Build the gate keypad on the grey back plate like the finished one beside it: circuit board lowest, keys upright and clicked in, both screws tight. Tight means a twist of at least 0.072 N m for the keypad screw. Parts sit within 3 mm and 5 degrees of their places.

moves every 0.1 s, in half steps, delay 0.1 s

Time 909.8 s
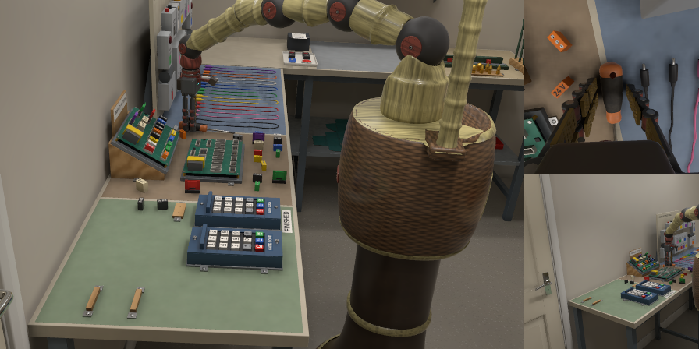C526 R446689738500600500515500599046e520573678

hold
hold
hold
hold
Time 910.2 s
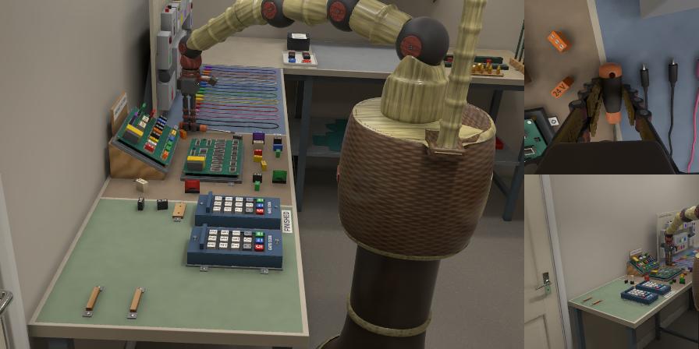C526 R446689738500600500515500599033e520572678

hold
R505494496500500500490
hold
R505492496
R505492496
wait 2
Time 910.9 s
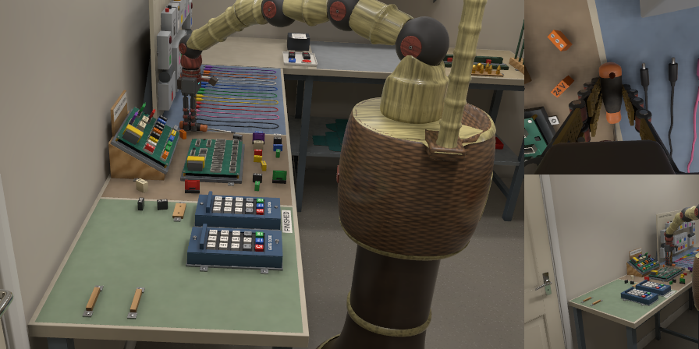C526 R447689738500600500514500599033e520572678

hold
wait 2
R504472495
R504446495
R502414499
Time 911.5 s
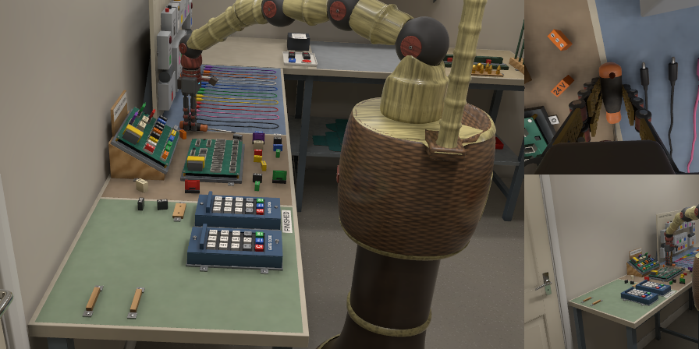C526 R447688738501600500515500599032e520571678

R503402493500500500500
R499398478500500503500
R492406454500500507500
R485428417502500513500
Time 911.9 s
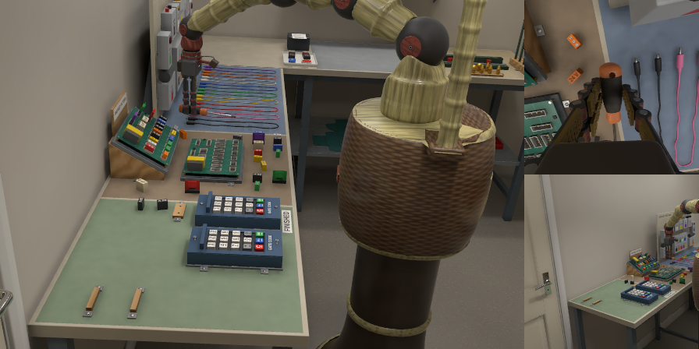C526 R447671737499600500515500599032e521555676

R478450388504500519500
R477462372504502519500
R475464370502502520500
R478464370501502522500
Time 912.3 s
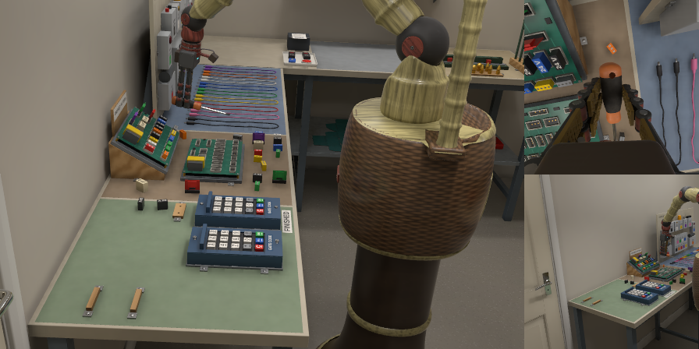C526 R443660718487599503515499599032e524533664

R481466371502500523500
R482466372504500522500
R481466371504500522500
R483468370502502523500
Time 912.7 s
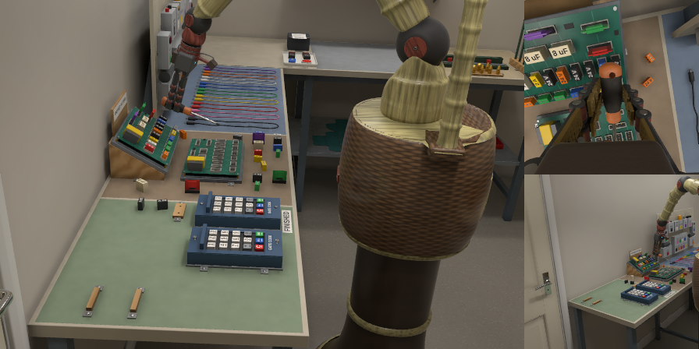C526 R439654692472596506517499599032e528518650

R483468370502502523500
R485470370501500522500
R484470368502500520500
R483476370502500516500
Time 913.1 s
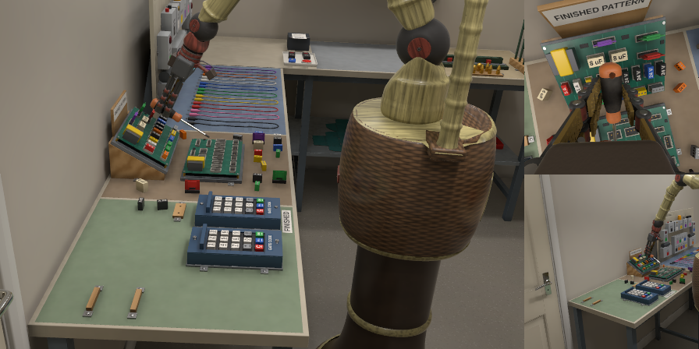C526 R435648666457590509518499598032e532509635

R479482375501500512500
R478490400
R481496425500498503500
R482498441
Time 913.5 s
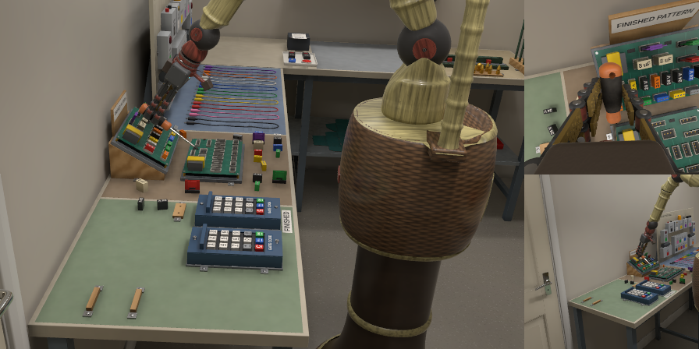C526 R432645642450586510519499598032e530503623

R487496445
R488494442
R489496437
R486498436
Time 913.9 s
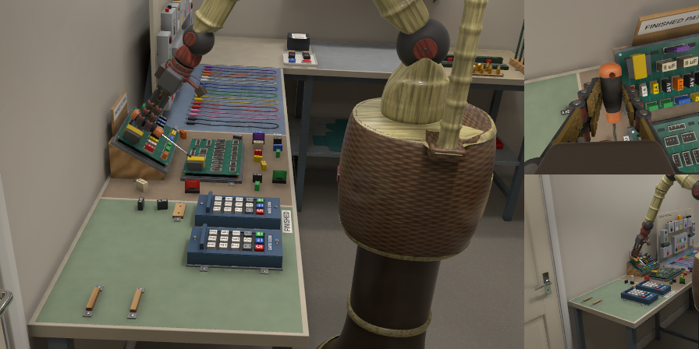C526 R428645631448585509518500598032e525500617

R485498434
R480496418
R477496396
R474506381
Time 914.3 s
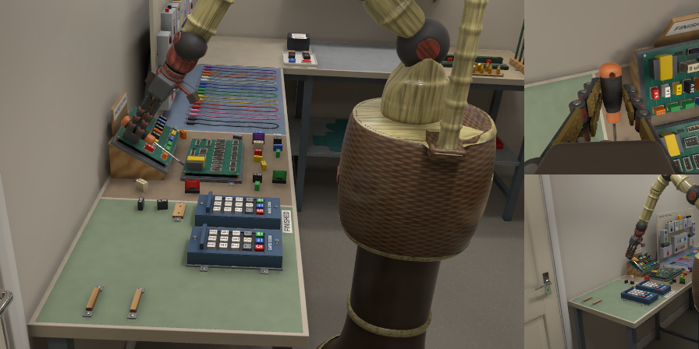C526 R425645616449585510518499598032e522501609

R475520383
R482548417
R491570460
R504584495
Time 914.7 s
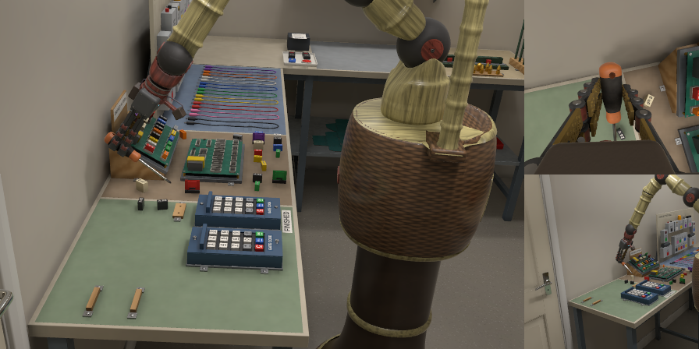C526 R419649594449586511518499598032e518506596

R505574506497500502500
R506556505
R508540504
R507520503
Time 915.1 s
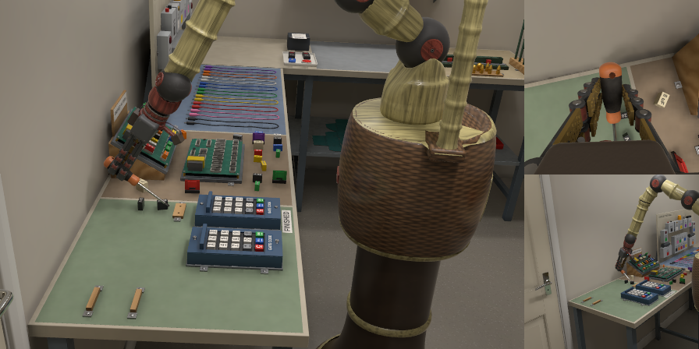C526 R419665593449586509518500598032e511517594

R508510504
hold
hold
hold
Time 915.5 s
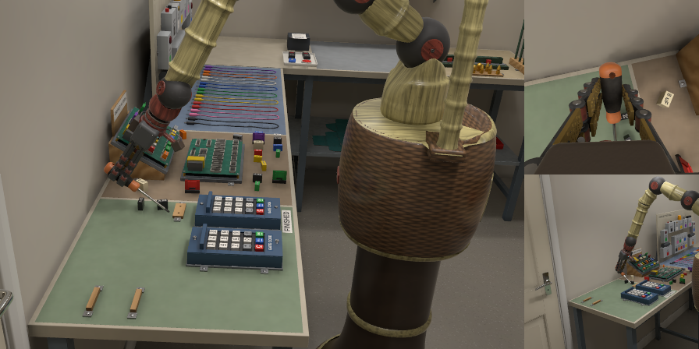C526 R419668593449585510518500598032e510519594

hold
R506500505
R506500508
R506500508
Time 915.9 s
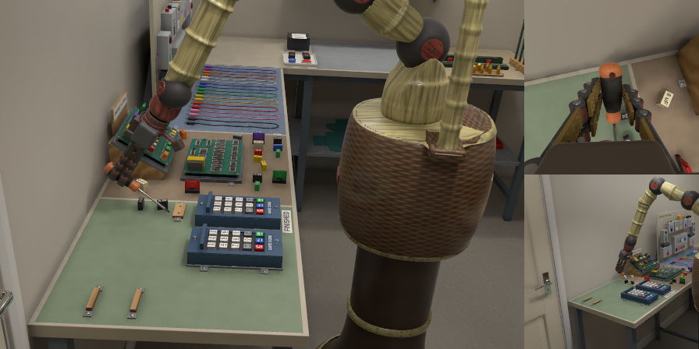C526 R419668593449586510518500598032e510519594

R505498506500500500500
hold
hold
R513506501
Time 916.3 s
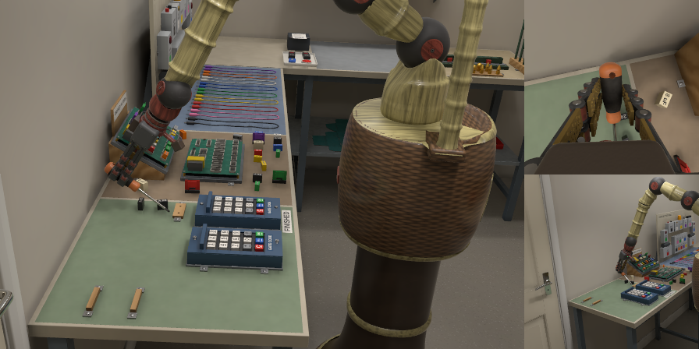C526 R419668594449586510518500598032e509519595

R519512499
R523512498
R520504498
R524494500498500494500
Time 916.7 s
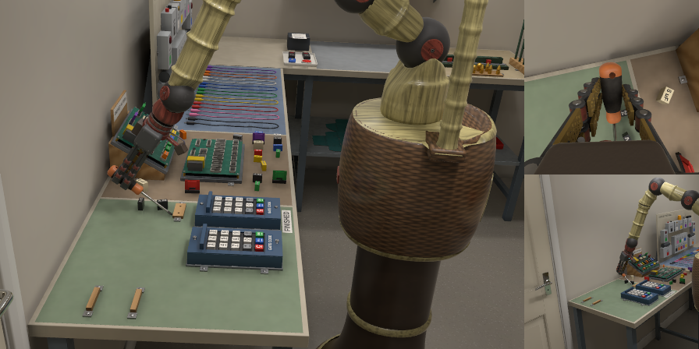C526 R421670593449586510518500598032e509520594

R530484501496500488500
R534480500497500485500
R534484500498500487500
R530486498499500488500
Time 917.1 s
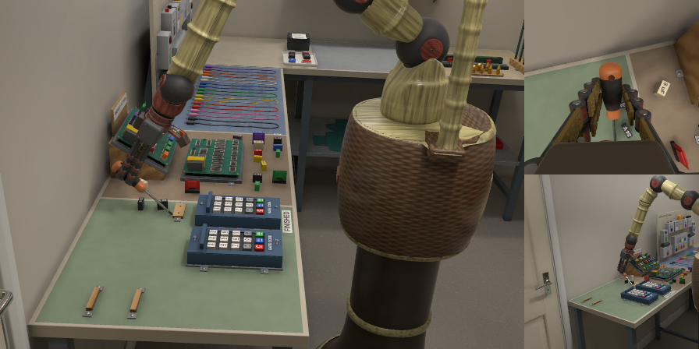C526 R424666593454589509518500598032e511516595

R530488498498500487500
R530488498498500487500
R532488497496500488500
R539484496496500484500
